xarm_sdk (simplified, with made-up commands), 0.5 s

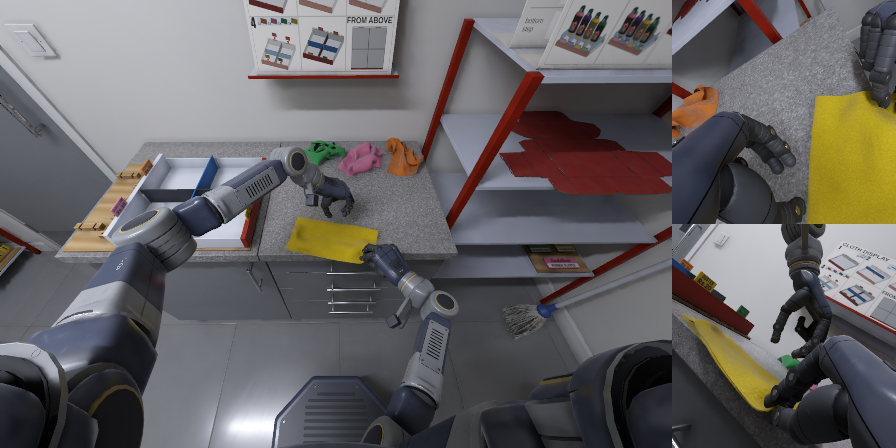R 473 -85 11, 58 46 -67, 53 41 74, 0, tips 13 39 125, 24 47 125, 6 51 126, -10 40 59, -21 40 53. L 594 -3 67, 0 0 -100, -30 95 0, 30, tips 15 -25 125, 23 -69 126, 6 -70 126, -10 -40 66, -21 -39 60. Base. Head 0 52. Camera 109 0 636, 61 0 -79, 0 -100 0
right.set_servo_cartesian([473.4, -85.0, 10.5, 132.1, -0.1, 127.8])
right.set_gripper_position(0)
right.move_thumb(13.2, 38.8, 124.8)
right.move_index(24.4, 47.0, 124.7)
right.move_middle(6.2, 50.9, 125.6)
right.move_ring(-9.8, 40.4, 58.7)
right.move_little(-21.3, 39.7, 53.4)
left.set_servo_cartesian([594.4, -3.0, 66.6, -179.9, 0.1, -162.5])
left.set_gripper_position(263)
left.move_thumb(14.7, -24.6, 124.5)
left.move_index(23.3, -68.7, 125.5)
left.move_middle(6.3, -69.7, 125.6)
left.move_ring(-9.9, -40.2, 66.3)
left.move_little(-20.9, -39.1, 59.9)
base.move(0.0, 0.0, 0.0)
head.move(0.0, 52.0)

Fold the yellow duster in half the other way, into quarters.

right.set_servo_cartesian([473.6, -84.9, 10.4, 132.1, -0.1, 127.8])
right.move_thumb(20.7, 77.7, 103.6)
right.move_index(16.9, 29.6, 115.7)
right.move_middle(4.1, 31.8, 113.6)
right.move_ring(-9.8, 41.4, 56.7)
right.move_little(-21.2, 40.7, 52.1)
left.set_servo_cartesian([583.9, -43.2, 58.7, -180.3, 0.0, -171.8])
left.set_gripper_position(265)
left.move_thumb(14.8, -24.3, 124.6)
left.move_index(23.3, -68.0, 125.5)
left.move_middle(6.3, -69.8, 125.6)
left.move_ring(-10.0, -40.1, 66.6)
left.move_little(-20.6, -39.1, 60.1)
base.move(-0.2, 0.1, 0.0)
